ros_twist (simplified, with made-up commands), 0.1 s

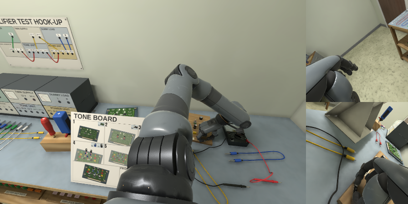R -161 -592 16, -1 -1 -100, 99 11 -1, 6, tips 17 30 107, 25 60 109, 6 44 69, -13 40 61. L 556 242 384, 0 0 -100, -100 0 0, 96, tips 17 13 122, 29 -106 123, 6 -107 125, -18 -107 121. Base. Head -83 35. Camera 61 -87 608, 10 -81 -58, -99 -12 0

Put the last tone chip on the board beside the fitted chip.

right_twist: {linear: {x: 0.006, y: 0.000, z: 0.054}, angular: {x: 0.00, y: 0.00, z: 0.00}}
right_gripper: {position: 0.000}
right_thumb: {thumb_x: 0.000, thumb_y: 0.000, thumb_z: 0.000}
right_index: {index_x: 0.000, index_y: 0.000, index_z: 0.000}
right_middle: {middle_x: 0.000, middle_y: 0.000, middle_z: 0.000}
right_ring: {ring_x: 0.000, ring_y: 0.000, ring_z: 0.000}
left_twist: {linear: {x: 0.000, y: 0.000, z: 0.000}, angular: {x: 0.00, y: 0.00, z: 0.00}}
left_gripper: {position: 0.096}
left_thumb: {thumb_x: 0.000, thumb_y: 0.000, thumb_z: 0.000}
left_index: {index_x: 0.000, index_y: 0.000, index_z: 0.000}
left_middle: {middle_x: 0.000, middle_y: 0.000, middle_z: 0.000}
left_ring: {ring_x: 0.000, ring_y: 0.000, ring_z: 0.000}
cmd_vel: {linear: {x: 0.000, y: 0.000}, angular: {z: 0.00}}
head: {pan: 0.00, tilt: 0.00}
